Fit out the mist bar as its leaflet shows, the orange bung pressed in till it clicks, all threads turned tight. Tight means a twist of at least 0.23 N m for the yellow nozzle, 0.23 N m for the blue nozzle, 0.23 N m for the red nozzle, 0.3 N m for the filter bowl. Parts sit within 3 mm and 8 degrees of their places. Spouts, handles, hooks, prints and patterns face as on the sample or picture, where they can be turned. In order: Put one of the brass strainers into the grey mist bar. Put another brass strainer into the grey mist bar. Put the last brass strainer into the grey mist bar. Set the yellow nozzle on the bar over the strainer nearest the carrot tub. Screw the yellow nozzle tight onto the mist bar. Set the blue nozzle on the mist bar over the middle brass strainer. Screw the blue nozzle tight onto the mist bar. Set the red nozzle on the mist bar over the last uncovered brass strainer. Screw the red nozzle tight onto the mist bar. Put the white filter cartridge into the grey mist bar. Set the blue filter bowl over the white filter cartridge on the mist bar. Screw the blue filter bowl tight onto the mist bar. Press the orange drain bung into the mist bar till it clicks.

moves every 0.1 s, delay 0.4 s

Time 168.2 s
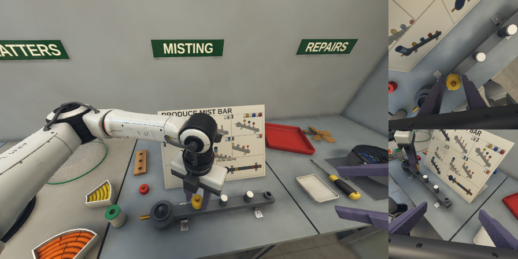C536 R590575292447569549568500573128e624579202 L504604298500600500593500464043e431542316 E515536

L500500500500444501500
L500500500500449501500
L500500500500468500500
L500500500500488500500
hold
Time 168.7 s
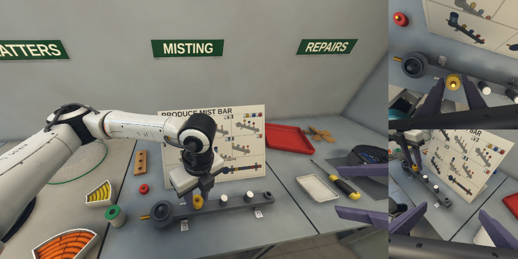C536 R590575292447569550568500573128e624579202 L504604298500600500571500570043e431543316 E515536

hold
L500500500500501500486
hold
hold
hold
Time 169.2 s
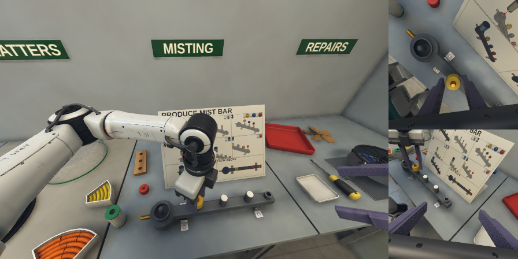C536 R590575292447569549568500573128e624579202 L504604298500600500548500588043e431544316 E515536

hold
hold
L500500500500503500495
L500500500500523500500
L500500500500544500500
L500500500500554500500e501497500
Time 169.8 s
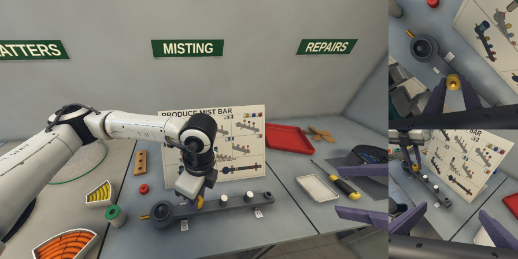C536 R590575292447569549568500573128e624579202 L504604298500600500549500587033e431544316 E515536

L500500500500555500500
L500500500500555500500
L500500500500556500500
L500500500500556500500
L500500500500556500500
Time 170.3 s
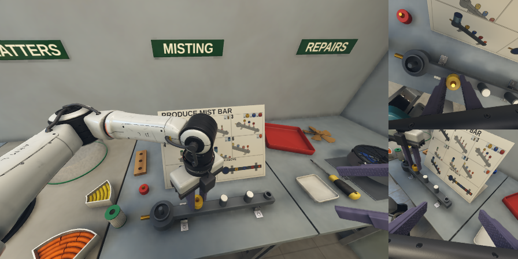C536 R590576292447569549568500573128e624579202 L504604298500600500587500550033e431543316 E515536

L500500500500555500500
L500500500500555500500
L499500500500556500500
L499500500500556500500
L499500500500555500500
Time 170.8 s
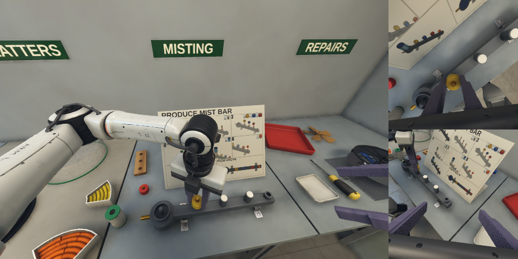C536 R590576292447569550568500573128e624579202 L504604298500600500581500442033e431543316 E515536

L499500500500555500500
L499500500500556500500e499495500
L499500500500556500500
L499500500500556500500
L499500501500555500500
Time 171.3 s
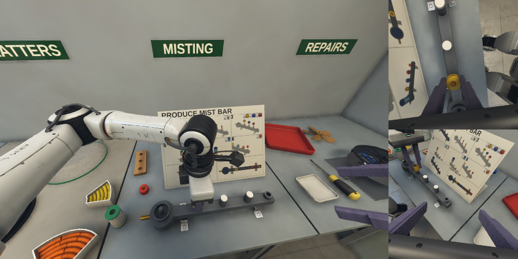C536 R590576292447569550568500573128e624579202 L504604298500600500501500400033e431544316 E515536

L499500501500555500500
L499500501500555500500
L500500501500556500500
L500500501501556500500
L500500501501555500500
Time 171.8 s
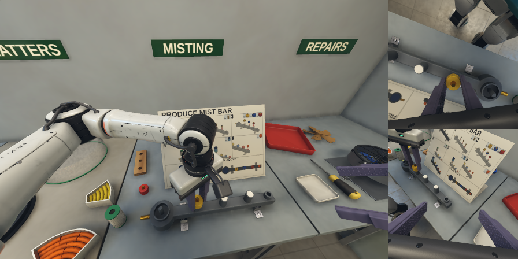C536 R590575292447569549568500573128e624579202 L504604297501600500414500448033e431542316 E515536

L500500501500555500500
L500500501500556500500
L500500501500556500500
L500500501500556500500
L500500500500552500510e501497500
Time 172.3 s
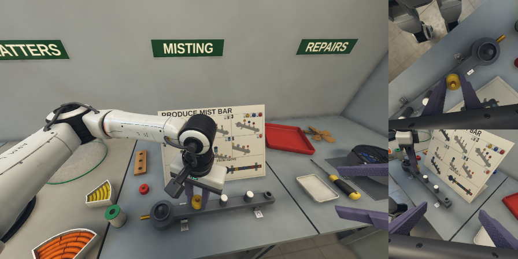C536 R590575292447569550568500573128e624579202 L504604297500600500412500548033e431543316 E515536

L500500500500532500500
L500500500500512500500
hold
hold
hold
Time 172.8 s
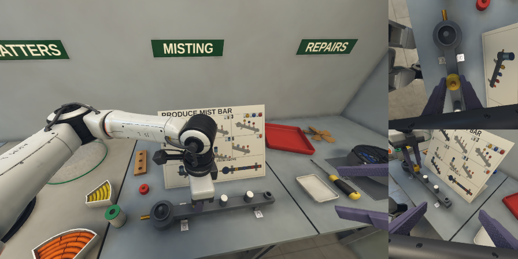C536 R590576292447569549568500573128e624579202 L504605298500600500495500600033e431543316 E515536

L500500500500496500500
L500500500500478500500
L500500500500458500500
L500500500500449500500
L500500500500447500500
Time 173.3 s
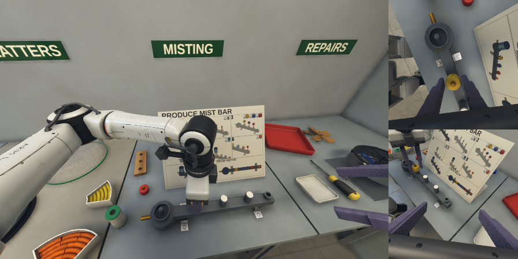C536 R590576292447569549568500573128e624579202 L504605298500600500505500600043e431543316 E515536

L500500500500447500500
L500500500500447500500e501497500
L500500500500447500500
L500500500500447500500
L500499500500448500500
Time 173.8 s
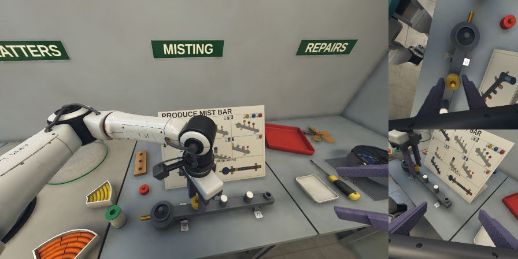C536 R590576292447569549568500573128e624579202 L504605298500600500438500579043e431544316 E515536

L500500500500448500500
L500500500500447500500
L500500500500447500500
L500500500500447500500
L500500500500447500500
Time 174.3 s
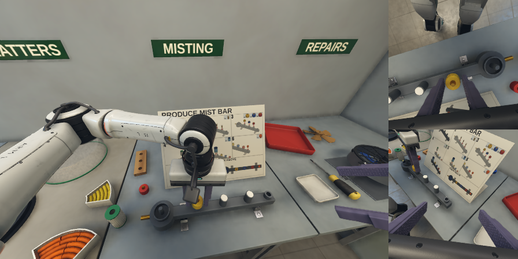C536 R590575292447569549568500573128e624579202 L504604298500600500402500482043e431543316 E515536

L500500500500447500500
L500500500500447500500e500498500
L500500500500447500500
L500500500500448500500
L500500500500448500500
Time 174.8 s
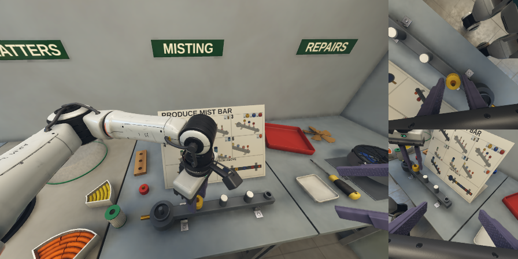C536 R590575292447569550568500573128e624579202 L504604298500600500461500408043e431543316 E515536

L500500500500447500500
L500500500500447500500
L500500500500447500500
L500500500500447500500
L500500500500447500500e501496500
